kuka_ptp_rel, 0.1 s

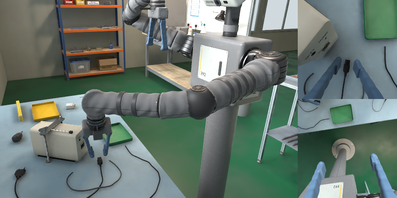R joints 118 39 -67 120 -105 144 -144, 307 -147 409, 0 0 -100, 0 -100 0, 124. L joints 82 13 -89 56 -110 92 -87, 648 18 41, -5 -27 -96, -98 19 0, 34. Camera 830 810 591, -42 -83 -38, -89 45 1

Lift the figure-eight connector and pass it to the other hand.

L: PTP_REL {A1 -0.42, A2 -0.11, A3 -0.05, A4 -0.29, A5 -0.03, A6 -0.43, A7 -0.06}
